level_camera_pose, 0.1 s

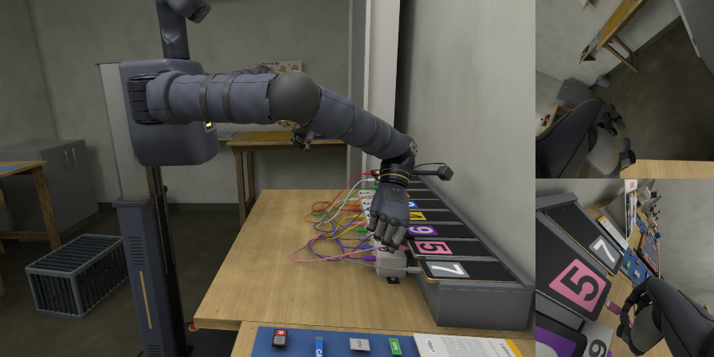R 233 353 642, -21 98 5, -23 -1 -97, 0, tips 17 38 107, 19 51 108, 7 45 62, -11 43 56, -22 42 51. L 130 284 1359, -19 98 -5, 26 0 -97, 6, tips 18 -32 106, 18 -62 108, 6 -44 74, -10 -40 66, -22 -39 60. Base. Camera 432, -1 28 96, 100 5 0
R558588410479598505477499403000t500500500i500500500m500500500r500500500l500500500 L533571590481598495526500403006t500500500i500500500m500500500r500500500l500500500 B500500500

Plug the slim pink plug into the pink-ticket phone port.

R560588410479598505477500403000t502514491i503487491l501500500 Lt500501500i500500501
